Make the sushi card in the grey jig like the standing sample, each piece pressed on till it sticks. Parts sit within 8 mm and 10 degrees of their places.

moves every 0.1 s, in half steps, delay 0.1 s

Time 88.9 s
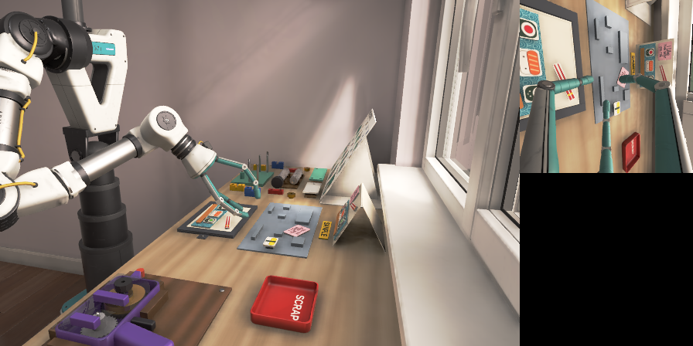C515 R495582465567573513559457432059t500464700i531517699m469518700e373558408

R632512469508438512500
R626516472506440514500
R603518480503452511500
R572516487502464510500
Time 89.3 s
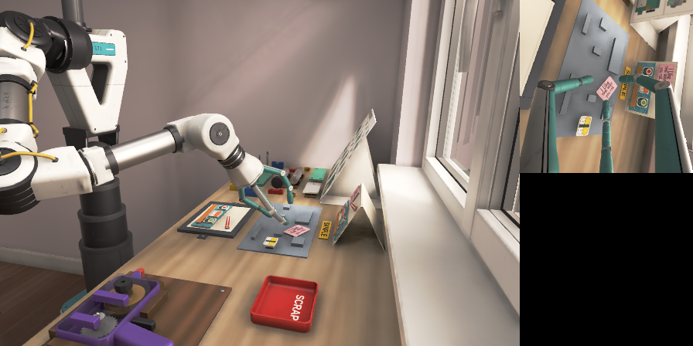C515 R516585461552576539583465457059t500464700i531517699m469518700e392543398

R537510496
hold
hold
R499500501
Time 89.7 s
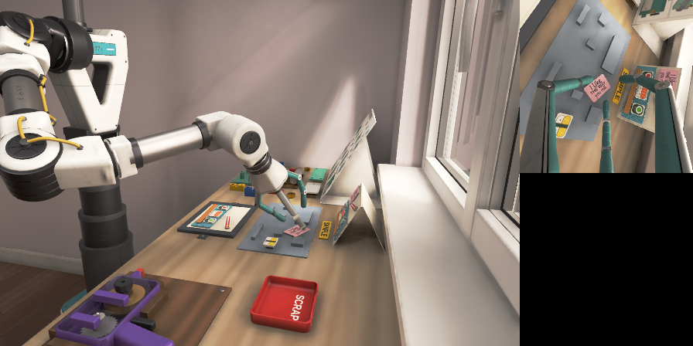C515 R523587460544577545589469467059t500464700i531517699m469518700e403537399

hold
R502502504499500501500
R510512512489498509500
R518524519482498516500
R519530520484498515500
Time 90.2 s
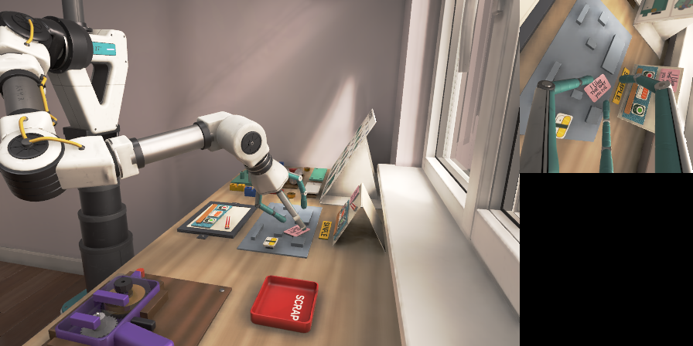C515 R523588460543579544589469467059t500464700i531517699m469518700e405537400

R512532514489500509500
R505522507
hold
hold
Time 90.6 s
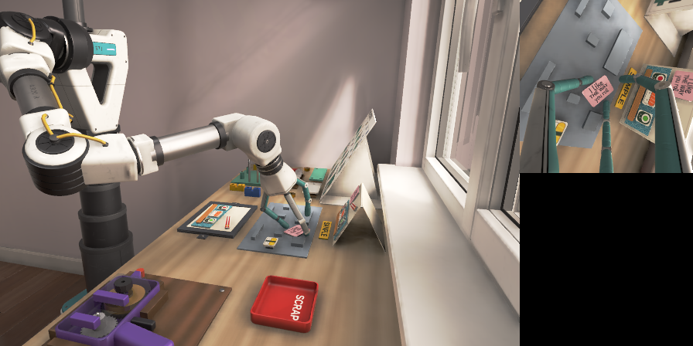C515 R526593462537584538592473470058t500464699i531517699m469518699e412537404

hold
Rt500505500i495498500m505497500
Rt500511500i490495500m509494500
Rt500511500i490494500m510494500
